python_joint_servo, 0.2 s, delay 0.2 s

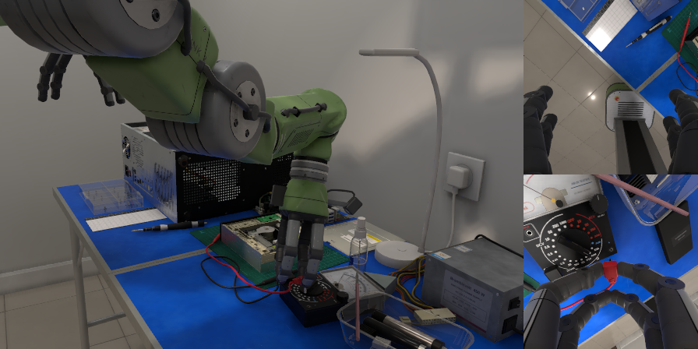R joints 13 -22 63 46 122 141 -90, 353 -273 77, -38 3 -92, -86 -37 34, 10, tips 18 -13 145, 18 13 145, -18 5 145, -18 -5 145. L joints -1 -16 96 35 113 156 -156, 498 190 312, 0 0 -100, 0 -100 0, 126, tips 18 74 147, 18 -74 147, -18 -74 147, -18 74 147. Torso joints 733. Camera -286 -393 428, 93 25 -28, 27 -96 2
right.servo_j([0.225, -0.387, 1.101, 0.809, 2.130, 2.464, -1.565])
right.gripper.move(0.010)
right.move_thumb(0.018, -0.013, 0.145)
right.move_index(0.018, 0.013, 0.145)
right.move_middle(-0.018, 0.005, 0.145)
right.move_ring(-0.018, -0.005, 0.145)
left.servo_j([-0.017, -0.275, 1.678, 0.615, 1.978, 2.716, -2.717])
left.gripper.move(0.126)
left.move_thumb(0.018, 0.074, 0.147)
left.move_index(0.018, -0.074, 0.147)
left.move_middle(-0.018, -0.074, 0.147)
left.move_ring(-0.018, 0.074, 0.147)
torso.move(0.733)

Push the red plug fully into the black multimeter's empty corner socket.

right.servo_j([0.236, -0.350, 1.039, 0.792, 2.141, 2.424, -1.532])
right.gripper.move(0.000)
right.move_thumb(0.018, 0.012, 0.132)
right.move_index(0.018, -0.021, 0.125)
right.move_middle(-0.018, -0.028, 0.122)
right.move_ring(-0.018, 0.028, 0.122)
